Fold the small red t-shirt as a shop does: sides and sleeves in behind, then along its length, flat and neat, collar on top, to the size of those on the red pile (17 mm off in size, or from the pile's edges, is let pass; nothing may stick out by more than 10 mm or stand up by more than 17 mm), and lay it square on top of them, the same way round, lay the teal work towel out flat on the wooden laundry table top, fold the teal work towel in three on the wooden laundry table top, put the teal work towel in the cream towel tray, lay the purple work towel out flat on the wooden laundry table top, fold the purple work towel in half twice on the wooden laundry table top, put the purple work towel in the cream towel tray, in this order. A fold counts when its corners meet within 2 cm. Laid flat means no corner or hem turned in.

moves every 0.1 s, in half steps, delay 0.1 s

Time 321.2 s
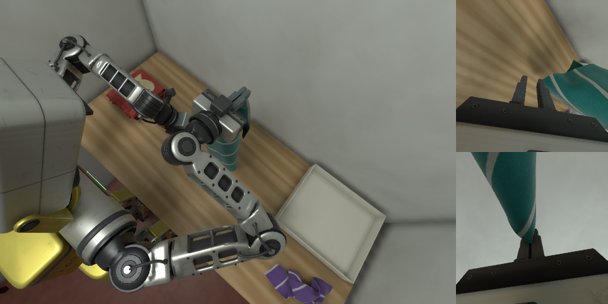C569 R516606328563517576423496564002e529634247 L480675331550586504584452474021e395631372

hold
hold
hold
hold
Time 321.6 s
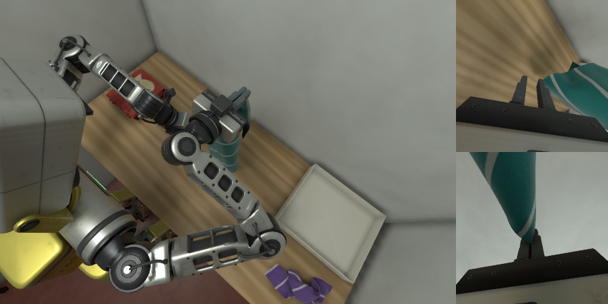C569 R516606328563517576423496564002e529634247 L480675331550586504584452474021e395631372

hold
hold
hold
hold
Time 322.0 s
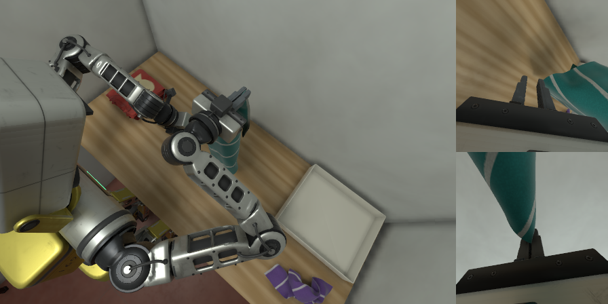C569 R516606328563517576423496564002e529634247 L480675331550586504584452474021e395631372

hold
hold
hold
hold
